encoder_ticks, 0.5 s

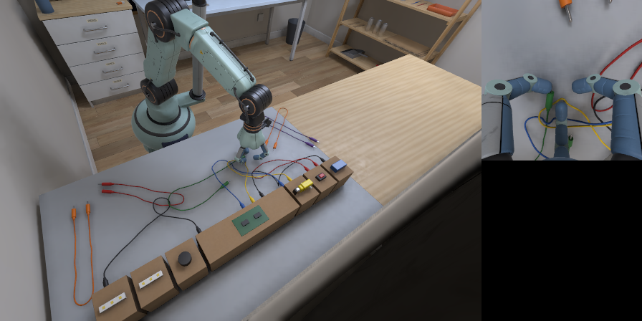R joints -19 11 93 -5 62 36, 480 149 10, 1 0 -100, 97 -26 1, 32, tips 0 -23 133, 21 12 133, -22 12 133. Torso joints 25. Base. Camera 885 -189 636, -50 38 -78, 54 84 6
1832,2176,3110,1991,2748,2453,32,0,-23,133,21,12,133,-22,12,133,25,0,0,2048

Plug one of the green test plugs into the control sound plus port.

1938,2083,3213,2191,2656,2061,31,0,-23,133,20,12,133,-21,12,133,25,0,0,2048
